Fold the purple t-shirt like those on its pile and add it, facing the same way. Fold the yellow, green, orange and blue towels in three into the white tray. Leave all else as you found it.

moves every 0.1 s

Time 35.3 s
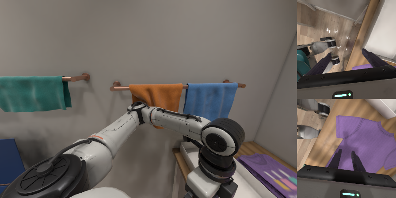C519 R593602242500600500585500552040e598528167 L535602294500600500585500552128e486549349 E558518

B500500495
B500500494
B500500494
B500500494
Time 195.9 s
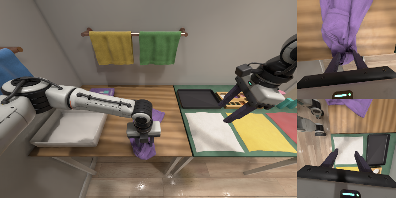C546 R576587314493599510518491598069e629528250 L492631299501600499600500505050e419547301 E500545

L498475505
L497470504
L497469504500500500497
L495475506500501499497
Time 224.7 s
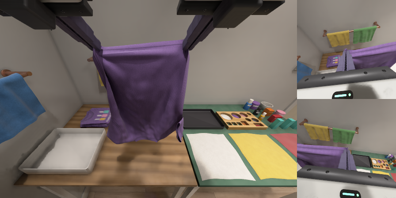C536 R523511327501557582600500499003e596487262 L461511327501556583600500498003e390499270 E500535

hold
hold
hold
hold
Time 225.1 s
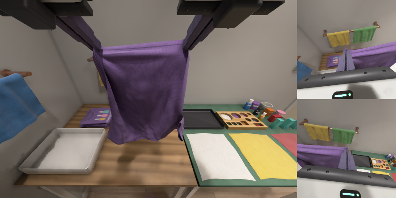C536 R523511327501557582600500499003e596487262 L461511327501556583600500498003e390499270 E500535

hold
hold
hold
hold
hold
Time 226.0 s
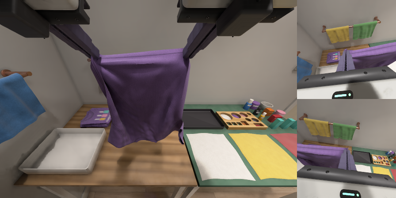C536 R522516320501562578600500499003e595487262 L461516321501561579600500499003e389499270 E500535

R498523485491500500500 L498523486490499500500e497495491
R499525490491500500500 L499525490490499500500e498499497
R500529497491500500500 L500529497491500500500e498506504
R500532503492500500500 L500531503493500500500
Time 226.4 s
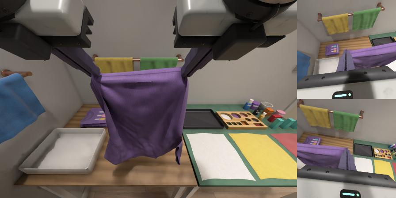C535 R522525316501571571600500499003e595488263 L461525317500571571600500499003e388499268 E500535

R500532507494500500500 L499532507494500500500
R500531510495500500500 L500532510495500500500
R500530512496500500500 L500530512496500500500
R501529514497500500500 L500528514497500500500
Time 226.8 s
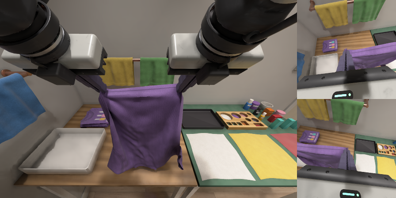C536 R522541320501577563600500499003e596493269 L461541321500577563600500499003e387505272 E500535

R501527516498500500500 L499527516498500500500
R500525517498500500500 L499525517498500500500
R500522518498500500500e498508509 L500523518e500509506
R501520519 L500521519499500500500e501508506
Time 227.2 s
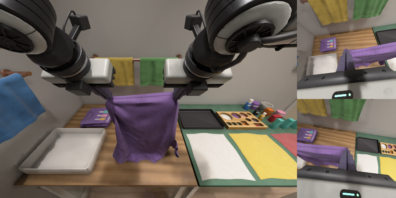C536 R522553328501580560600500499003e595498274 L461553328500579561600500499003e387511276 E500535

R501518518499500500500 L500518518498500500500e502513509
R500515517498500500500 L499515517e502513508
R500509511 L499509510e501507504
L500502503
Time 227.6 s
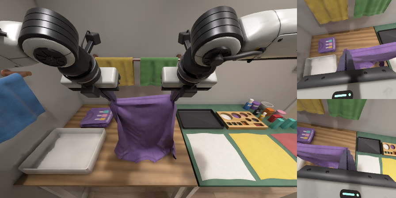C536 R522560334501581559600500499003e594502277 L460560335500581559600500499003e388515279 E500535

hold
hold
hold
hold
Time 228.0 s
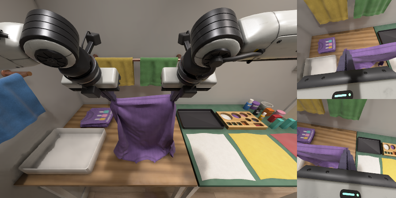C536 R522560334501581559600500499003e594502277 L461560335500581559600500499003e388515279 E500535

hold
hold
B506500500
B519500500
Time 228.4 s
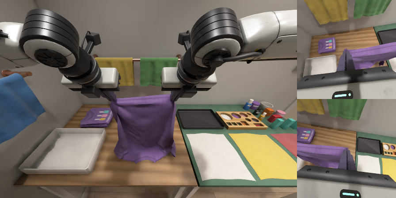C535 R522559335501581559600500499003e594502278 L461559335500580560600500499003e388515280 E500535

B534500499
B543500499
B542500500
B532500500
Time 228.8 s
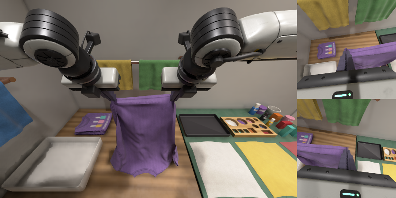C536 R522560334501581559600500499003e594501277 L461560335500581559600500499003e388515278 E500535

B515500500
hold
hold
hold
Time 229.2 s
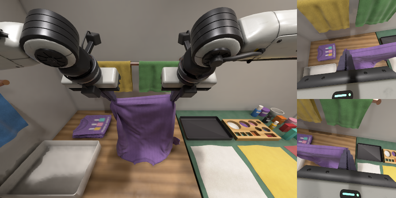C535 R522559335501581559600500499003e594502278 L461559335500580559600500499003e388515279 E500535

hold
hold
hold
hold
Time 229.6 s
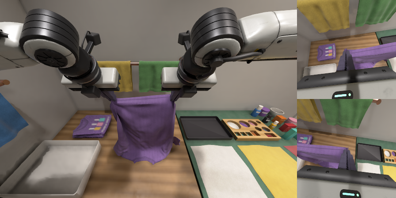C536 R522559334501581559600500499003e594502277 L461559335500581559600500499003e388515279 E500535

hold
hold
hold
hold
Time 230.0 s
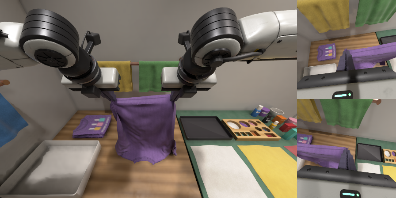C536 R522559334501581559600500499003e594502277 L461559335500581559600500499003e388515279 E500535

R500500500 L500500500
hold
R500501501 L500501501
R500508504 L500508504
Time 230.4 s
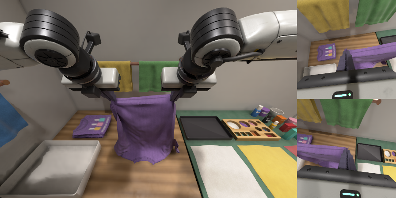C536 R522560335501581559600500499003e594502278 L461560335500580559600500499003e388515279 E500535

R500515508 L500515508
R500519511 L500519511501500500500
R500520512501500500500 L500520512
R501521512 L499521512
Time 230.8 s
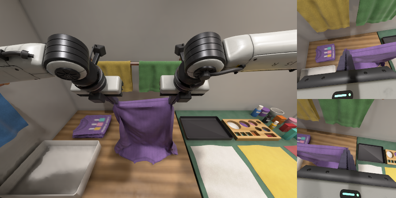C536 R522567339501581559600500499003e594505281 L461568340500580560600500499003e388520281 E500535

R501522513501500500500 L500521513
R500523514 L500522514501500500500
R500524514501500500500 L500523515
R500524515e497510507 L500524515
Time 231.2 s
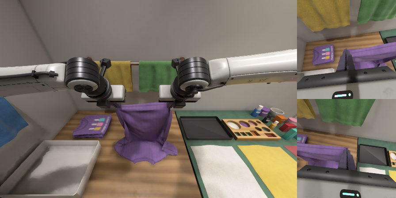C536 R522578345501580560600500499003e593511284 L461578346500580560600500499003e389525283 E500535

R501524516 L500525515501500500500
R500524517501500500500 L500525516
R500525517 L499525517501500500500
R500526517501499500500 L499526517
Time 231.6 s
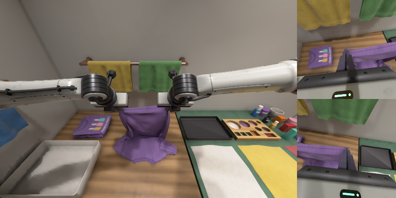C536 R522587352501579561600500499003e590517288 L461587352500579561600500499003e390531286 E500535

R501526517 L500526517501500500500e504511505
R501526518502500500500 L500526518e507509506
R500526519 L500526519501500500500
R500526519e492514507 L499526519502500500500
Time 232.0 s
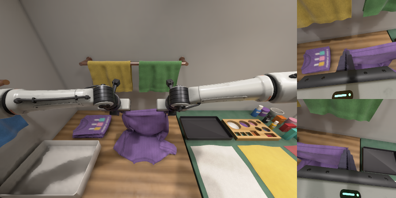C536 R522599360501578562600500499003e588524292 L461599360500579562600500499003e393536289 E500535

R500526519501500500500e491514507 L499525520
R500525519e491516507 L500526519
R500525519501500500500e492517506 L500526519501500500500
R501525520e490517506 L500525520
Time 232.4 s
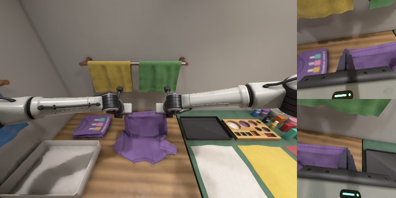C536 R522613369501578563600500499003e583531295 L461613370501578563600500499003e397542291 E500535

R500524520502500500500e491518505 L500523520501500500500
R500523519e489516505 L500523519501500500500
R500523518 L500523518
R501522518 L499522518501500500500
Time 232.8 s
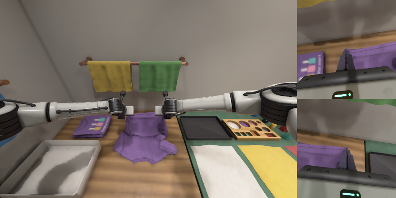C536 R522623378501577564600499499003e578539297 L461623378501577564600500499003e403548294 E500535

R500520518 L499521518
R500519517 L500520517
R501519517 L500518517
R501518516 L499518517
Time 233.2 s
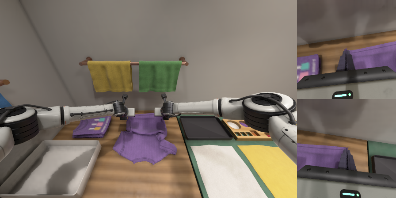C536 R523632386501577564600500499003e573546299 L461632386501577564600500499003e409554296 E500535

R500517516 L500517516
R499516515 L500516515
R500514513 L500514513
R501508508 L500508508
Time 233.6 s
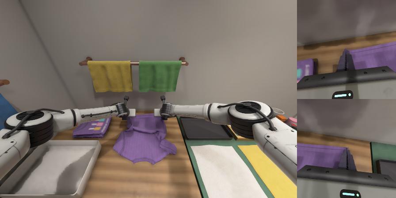C536 R523640392501577564600500499003e566553299 L461640393501577564600500499003e416559297 E500535

hold
hold
hold
L499500500
hold
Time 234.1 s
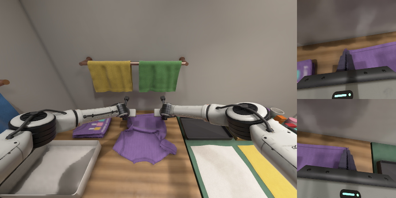C536 R523640393501577564600500499003e566554299 L461640393501577564600500499003e416559297 E500535

hold
L499500499
hold
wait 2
E500508
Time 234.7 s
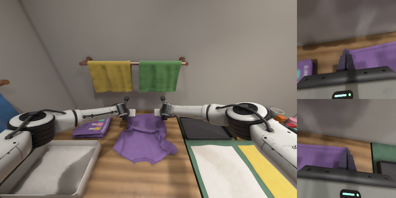C536 R523640393501577564600500499003e566554299 L461640393501577564600500499003e416559297 E500535

E500529
E500552
E500560
E500546
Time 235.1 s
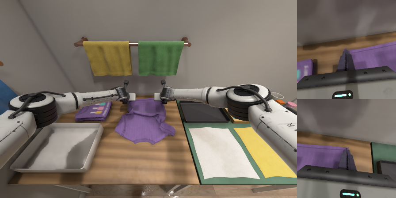C545 R522637394501577564600500499003e566550301 L461637395501577564600500499003e416556298 E500545

hold
hold
hold
hold
hold
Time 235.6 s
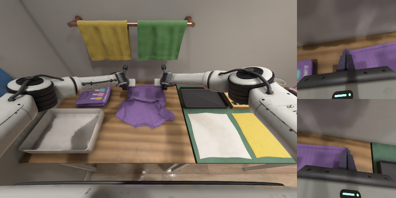C551 R522635395501577564600500499003e566549302 L461635396501577564600500499003e416554299 E500550

hold
R500503501 L500503502
R500505503 L500505503
R499505503 L500505503
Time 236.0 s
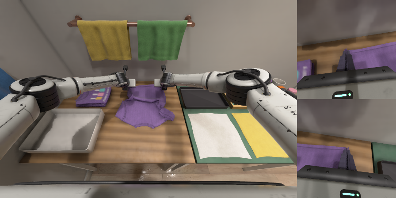C551 R522636396501577564600500499003e565550302 L461636396501577564600500499003e417555299 E500550

R500504503500500500511 L500504503500500500510
R502503502 L498504502
R504502501500500500521 L496504501500500500520
R505502500 L495502501
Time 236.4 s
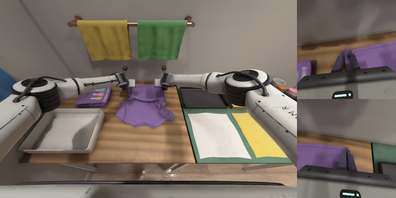C551 R524637397501577564600500499015e564550301 L460637397501577564600500499023e417555299 E500550

R505501500500500500529 L495500500500500500510
R505500500 L495499500
R505499500500500500510 L495499500500500500510
R505499500 L496500500
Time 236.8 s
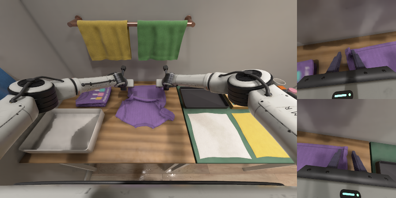C551 R526637397501577564600500499043e566550301 L457637397501577564600500499043e416555299 E500550

R505500500500500500510 L496500500500500500510
R505500500 L495500500
R505500500500500500510 L495500500500500500510
R505500500 L495500500
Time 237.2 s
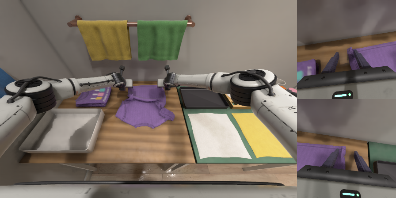C551 R528637397501577564600500499063e568550301 L455637397501577564600500499063e414555299 E500550

R504500500 L495500500
R503500500
hold
hold
hold
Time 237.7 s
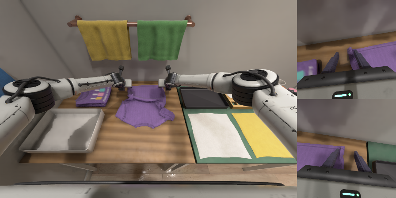C551 R529637397501577564600500499063e569550301 L454637397501577564600500499063e413555298 E500550

R500490498500500500497e503488501 L499490498
R501480496e510481500 L498480496500500500497
R503477495 L499477495
R503481493499500500494 L500481493499500500495
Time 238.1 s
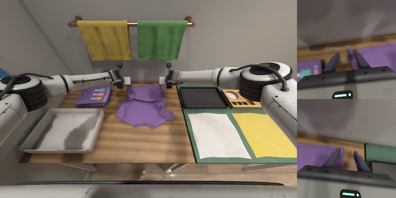C550 R530631395501577564600500499060e573544301 L454631396501577564600500499060e409551298 E500550

R502485490497500500500 L500484490497500500500
R502488486494500500500 L499488486494500500497
R502488482493500500500 L500489482493500500500
R502489477492500500495 L500489477492500500500e492485499
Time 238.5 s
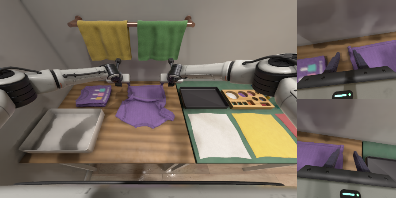C551 R531624389501581559600500499057e578538300 L453624389501581559600500499055e405546297 E500550

R502490473492500500500 L501489473492500500500
R502491470492500500497 L501491469492500500495
R502492466491500500500 L501493466491500500500
R502493465491500500497e513485494 L501493465491500500497
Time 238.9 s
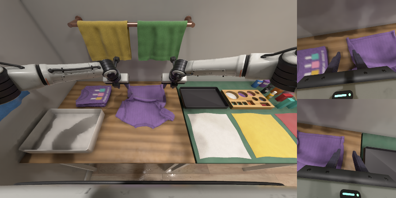C551 R531620375500587548600500499049e584532298 L454620376501587548600500499050e400541295 E500550

R502495464491500500500 L502495464491500500500
R502496464491500500500 L502496464491500500497
R502498466490500500500 L501498466490500500500
R501500467490500500495 L502499468490500500500e496493498
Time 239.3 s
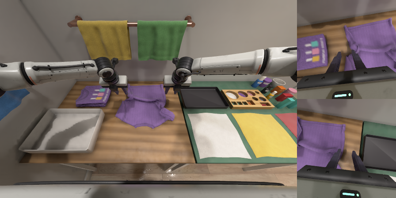C551 R532618360500593536600500499046e590528295 L454618360501593536600500499044e395538292 E500550

R501501469490500500500 L502501470490500500500
R501503470490500500500 L502503471490500500496
R502504471490500500500 L502505472490500500500
R502505472490500500496 L502506473491500500500
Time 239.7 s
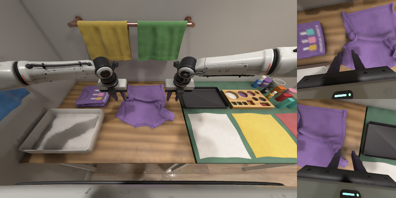C551 R533619346500597523600500499041e593527294 L455619347501597522600499499040e394537292 E500550

R501506473491500500500 L502507475491500501500
R501506474491500500500 L502507475491500501496
R500507475491500500500e502501499 L503508476491500500500
R501507477492500500497e500501500 L502509478492499500500
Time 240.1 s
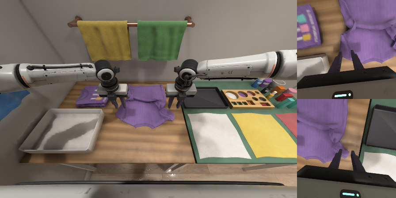C551 R533622334500600509600500499037e594528293 L456622336500600509600500499036e393538292 E500550

R500507479493500500500e500501500 L502509480493500500500
R501508481494500500500e501504500 L502508482494500500500
R500505488496500500500 L501505489496500500500
L500502496498500500497
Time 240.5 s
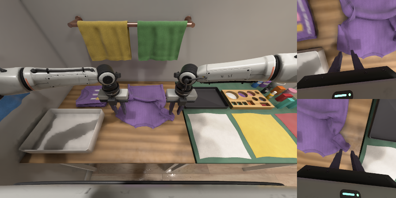C551 R533625327500600501600500499034e595529293 L457626328500600501600500499036e394540292 E500550

R500500500 L500500500500500500497
L500500501500500500497
hold
hold
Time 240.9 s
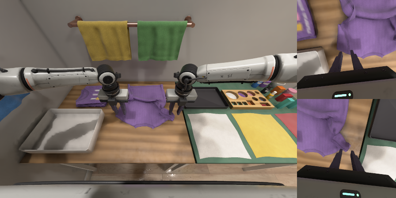C551 R533625326500600500600500499034e595529293 L457626328500600500600500499033e394540292 E500550

hold
R500505499 L501504499
R499510497 L502509497
R499514497 L502512497
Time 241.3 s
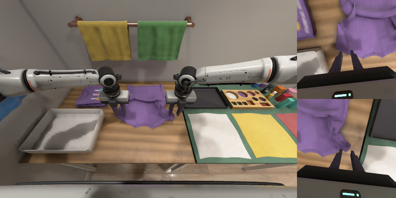C551 R533628326500600500600500499034e594530293 L457629328500600500600500499033e394541292 E500550

R499515497500500500497 L502513497
R499515497 L502514497e502504501
R499515497 L502515496e502504501
R499515497 L502514496
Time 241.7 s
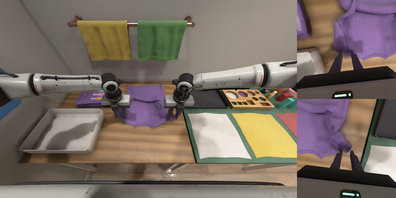C551 R533634324500600500600500499031e593534294 L458635326500600500600500499033e395543292 E500550

R499515496 L502513497
R499513496 L501512497
R499511498 L501511497
R499507499
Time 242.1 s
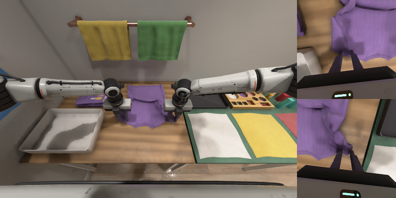C551 R532640323500600500600500499031e592537294 L459640325500600500600500499033e396546293 E500550

R500502499
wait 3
L500501500
R500502499
L500502500
hold
R500503499
L500502500
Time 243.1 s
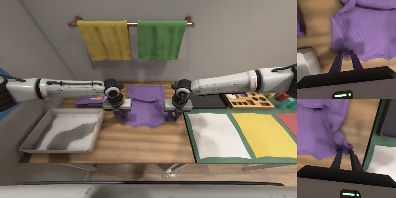C550 R532640323499600501600501499031e593537294 L459640325500600500600500499032e396546293 E500550

hold
R500502499
hold
L500503500
hold
L500502500
hold
hold
R500503499499500500495 L500502500500500500494
R500502499 L501502500
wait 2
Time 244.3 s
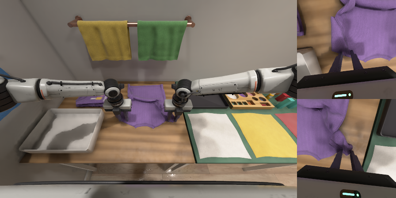C550 R532640323499600501600501499031e593537294 L459640325500600500600500499029e396546293 E500550

R500503499
R501503499500500499500
R501502499500500499497 L500503500500500500497
hold
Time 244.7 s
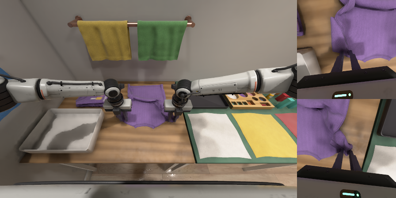C550 R532640323499600501600501499024e593537294 L459640325500600501600500499024e396546293 E500550

L500503500
R501503499
R501503499499500499496 L500503500500500500496
L501503500
hold
